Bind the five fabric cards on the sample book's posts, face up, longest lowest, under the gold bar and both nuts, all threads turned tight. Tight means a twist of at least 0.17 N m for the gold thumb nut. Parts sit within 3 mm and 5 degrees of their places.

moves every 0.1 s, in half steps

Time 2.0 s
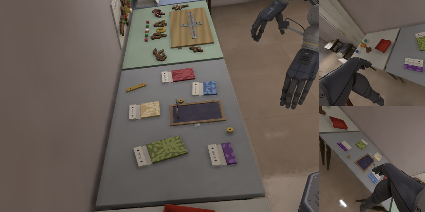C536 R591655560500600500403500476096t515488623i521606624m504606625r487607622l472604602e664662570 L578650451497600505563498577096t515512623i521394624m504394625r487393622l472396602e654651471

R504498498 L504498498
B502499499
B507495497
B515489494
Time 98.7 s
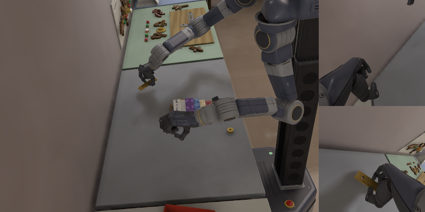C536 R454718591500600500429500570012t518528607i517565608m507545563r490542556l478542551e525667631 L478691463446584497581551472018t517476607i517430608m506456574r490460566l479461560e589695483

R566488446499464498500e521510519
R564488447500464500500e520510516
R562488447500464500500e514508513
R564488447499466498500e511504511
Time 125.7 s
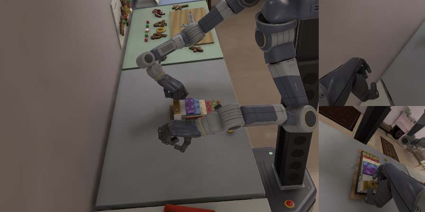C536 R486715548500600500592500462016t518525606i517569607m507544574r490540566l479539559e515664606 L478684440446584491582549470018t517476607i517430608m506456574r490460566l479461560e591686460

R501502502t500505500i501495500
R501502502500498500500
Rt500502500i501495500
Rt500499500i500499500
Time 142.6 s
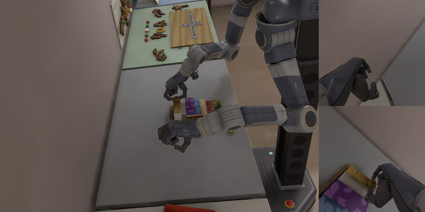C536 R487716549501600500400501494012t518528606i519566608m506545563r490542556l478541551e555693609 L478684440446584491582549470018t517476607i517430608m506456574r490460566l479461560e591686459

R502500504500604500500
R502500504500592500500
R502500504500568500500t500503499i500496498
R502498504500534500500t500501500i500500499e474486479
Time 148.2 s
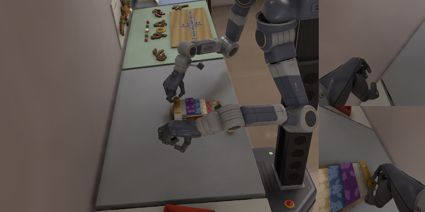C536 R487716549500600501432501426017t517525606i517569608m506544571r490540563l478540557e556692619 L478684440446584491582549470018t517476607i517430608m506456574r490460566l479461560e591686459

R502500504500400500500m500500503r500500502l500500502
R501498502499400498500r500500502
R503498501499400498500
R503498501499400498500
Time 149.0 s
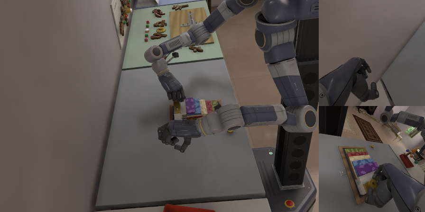C536 R487716549500600500565500424017t517525606i517569608m506544574r490540566l478540559e522669618 L478684440446584491582549470018t517476607i517430608m506456574r490460566l479461560e591686460

R503498501500470500500
hold
hold
hold
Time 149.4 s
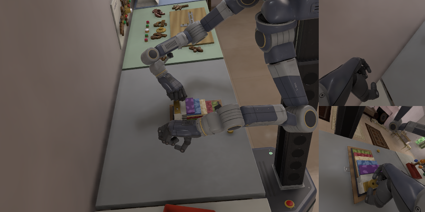C536 R487716549500600500574500433017t517525606i517569608m506544574r490540566l478540559e519667616 L478684440446584491582549470018t517476607i517430608m506456574r490460566l479461560e591686460

R501502502500498500500t500505501i500495500
R501502502500494500500
Rt500504500i500495500
R503500503500500500500t500501498i501496498
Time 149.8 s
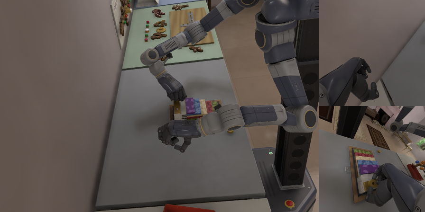C536 R487716549500600500576500435012t517528607i517566608m506544574r490540566l478540559e519667615 L478684440446584491582549470018t517476607i517430608m506456574r490460566l479461560e591686460

Rt501509495i502489494m500500497r500500498l501500498
R501500502500508500500t502517492i504482490r500500497
R501500502500532500500t502520491i504481489m500500497l501500497
R502500504500554500500t502521490i502479488m500500497r500500497
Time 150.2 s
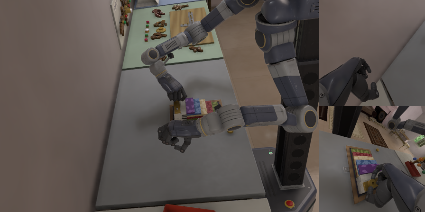C536 R486717549500600500572500431011t517528606i521564608m507544572r490540564l479540557e521669617 L478684440446584491582549470018t517476607i517430608m506456574r490460566l479461560e591686460

R504500505498552501500t503522490m500500497r500500497l500500498
R502500504498540501500i502479488m500500497l500500498
R502500504500534500500t505521489m500500497r500500497l500501498e526516520
R501500502500534500500
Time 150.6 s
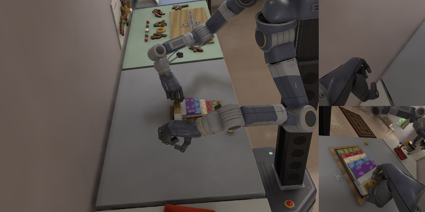C536 R487716549500600500541500409011t516529607i519565608m507544568r490540560l479540554e528674623 L478684440446584491582549470018t517476607i517430608m506456574r490460566l479461560e591686460

R501500502500534500500m500500497r500501497l500501498
R502500504500538500500
R503502503501562502500m500500497l500501498
R503502503503586501500m500501498r500501499
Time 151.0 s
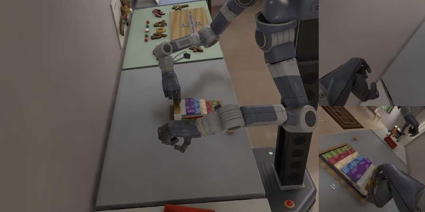C536 R487717549500600500516500401011t516529606i519565608m507544565r490541558l478541552e537680625 L478684440446584491582549470018t517476607i517430608m506456574r490460566l479461560e591686460

R503502503500598500500
R502502504500600500500
R502502504500600500500t505521489m500500499r499501499l500500499
R502502504500600500500e558532458
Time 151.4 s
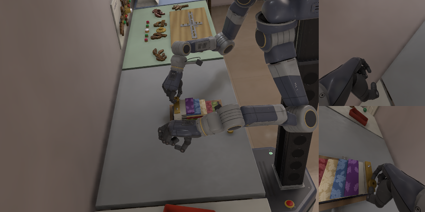C536 R487717549500600500439500420011t515529607i519565609m507545563r490542557l478542551e555691620 L478684440446584491582549470018t517476607i517430608m506456574r490460566l479461560e591686460

R502502504500590500500
R502500506502576499500
R502500506502562499500
R500502506502550499500
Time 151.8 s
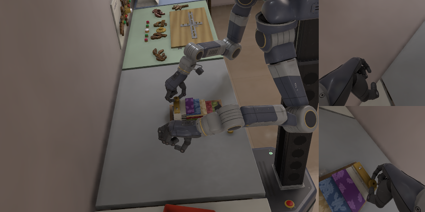C536 R487716548500600499406500466011t514529607i519565609m507545562r490542556l478542551e560694614 L478684440446584491582549470018t517476607i517430608m506456574r490460566l479461560e591686459

R500502506502544499500t508521489r500501500
R500502506502540499500
R500502506502536499500
R503502507502532499500
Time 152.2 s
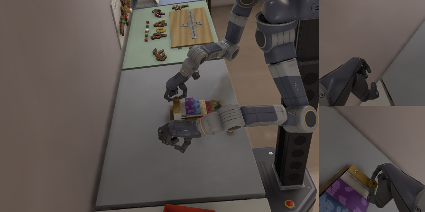C536 R487716548500600499400500494011t513529607i520565609m507545562r490543556l478542551e556693611 L478684440446584491582549470018t517476607i517430608m506456574r490460566l479461560e591686459

R503502507500520500500t509521489
hold
R502502506502504499500t510522489
hold
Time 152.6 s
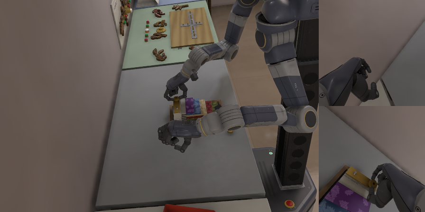C536 R487716548499600499400499502011t513529607i520565609m507545562r490543556l478542551e555693610 L478684440446584491582549470018t517476607i517430608m506456574r490460566l479461560e591686459

hold
R502502506501508497500
R502502506501514497500
R502502506502516499500t511522488
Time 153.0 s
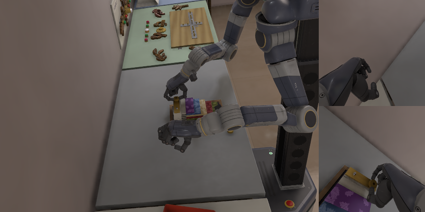C536 R487716548499600500400499507011t514529607i520565609m507545562r490543556l478542551e554693609 L478684440446584491582549470018t517476607i517430608m506456574r490460566l479461560e591686459

R503502507500514500500
R503502507499510498500
hold
hold
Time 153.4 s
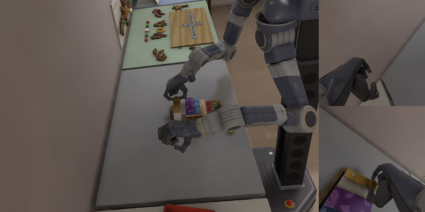C536 R487716549499600499401500513011t515529607i520565609m507545562r490543556l478542551e553693609 L478684440446584491582549470018t517476607i517430608m506456574r490460566l479461560e591686459

R502502506502508499500
R502502506502514499500
R502502506502516499500
R502502506502516499500
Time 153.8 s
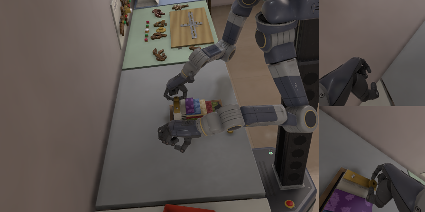C536 R487716549499600499402499518011t515529607i520565609m507545562r490543556l478542551e552692608 L478684440446584491582549470018t517476607i517430608m506456574r490460566l479461560e591686459

R502502506501512497500t511522488
hold
hold
hold
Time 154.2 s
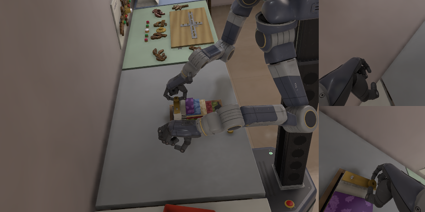C536 R486716549500600500403500524012t518528607i520565609m507545562r490543556l478542551e551692607 L478684440446584491582549470018t517476607i517430608m506456574r490460566l479461560e591686459

R504502505500508500500
R504502505500514500500
R504502505502516499500
R502502506502516499500
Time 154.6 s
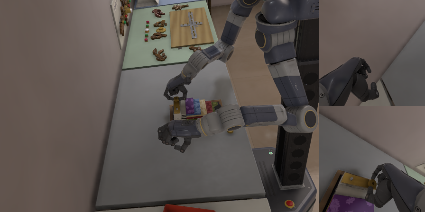C536 R486716549499600500405499531012t518528607i520565609m507545562r490543556l478542551e550691606 L478684440446584491582549470018t517476607i517430608m506456574r490460566l479461560e591686459

hold
hold
R502502506499510498500
R504502505499514498500
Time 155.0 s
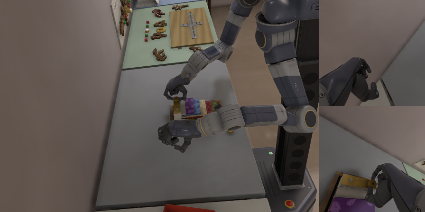C536 R486716549499600499407500536012t518528607i520565609m507545562r490543556l478542551e548691605 L478684440446584491582549470018t517476607i517430608m506456574r490460566l479461560e591686459

R504502505502516499500
R504502505502516499500
hold
Rt504521489
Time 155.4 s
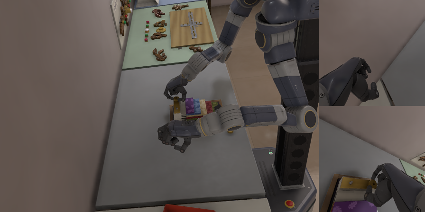C536 R486716549499600500410499543011t522529607i520565609m507545562r490543556l478542551e547690603 L478684440446584491582549470018t517476607i517430608m506456574r490460566l479461560e591686459

hold
hold
R504502505501508497500
R504502505501514497500e484492494
R504502505501516497500
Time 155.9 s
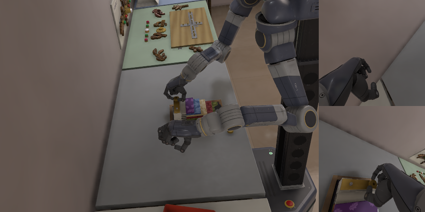C536 R486716548499600500412499548011t521529607i520564609m507545562r490543556l478542551e545690603 L478684440446584491582549470018t517476607i517430608m506456574r490460566l479461560e591686460

R507502506501516497500
hold
hold
hold
R503498503500500500500
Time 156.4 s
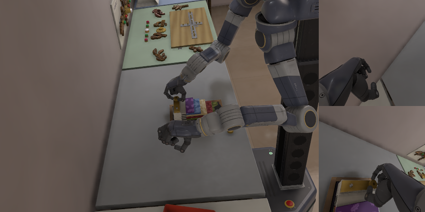C536 R486716549499600500415500552011t520529607i520565609m507545562r490543556l478542551e544689602 L478684440446584491582549470018t517476607i517430608m506456574r490460566l479461560e591686460

hold
hold
R505500502t500519490i503479487
Rt493512495i503481488
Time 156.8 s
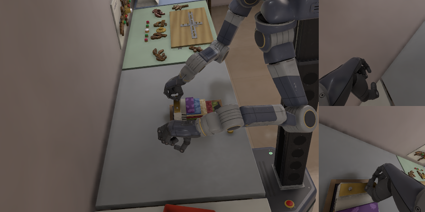C536 R485716549498600499415499552000t527545598i519558607m507545562r490543556l478542551e544689601 L478684440446584491582549470018t517476607i517430608m506456574r490460566l479461560e591686460

Rt493505500i503483489
Rt494504501i504483489
Rt496503500i504482488
Rt497499503i503486491m500500502r500500501l500500501
Rt496490504i501498496m500499506r500498504l500499503
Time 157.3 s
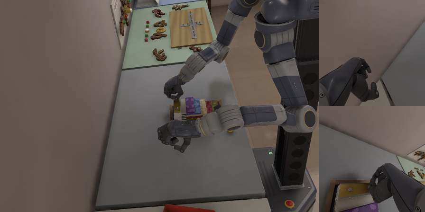C536 R484715549498600499415499553000t524550597i519556608m507545563r490543556l478542551e543689601 L478684440446584491582549470018t517476607i517430608m506456574r490460566l479461560e591686460

Rt495480509i499510500m500499509r500498508l501497506
Rt494477509i498512500m500501507r500499504l501498504
Rt495480507i498511500m500500506r500500502
Rt496484504i499505500r500500502l500500502
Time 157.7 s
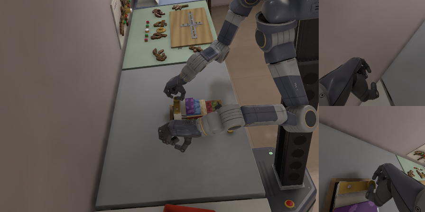C536 R486715549499600499415499553007t519533603i517567608m507544571r490541562l478539556e544689601 L478683440446584491582549470018t517476607i517430608m506456574r490460566l479461560e591686460

Rt497488503i500501500
Rt498491503
Rr500500502l501500502
Rt501503500
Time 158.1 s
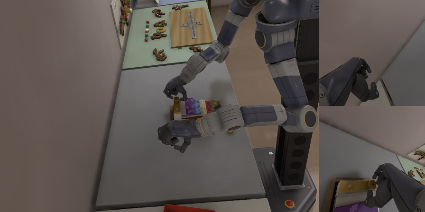C536 R486716549500600500415500553022t515519607i517569608m507544574r490541565l478539558e544689601 L478684440446584491582549470018t517476607i517430608m506456574r490460566l479461560e591686460

Rt502505499
Rt502505499r500499501l500500501
Rt501502499i500501500
R503492503500502500500
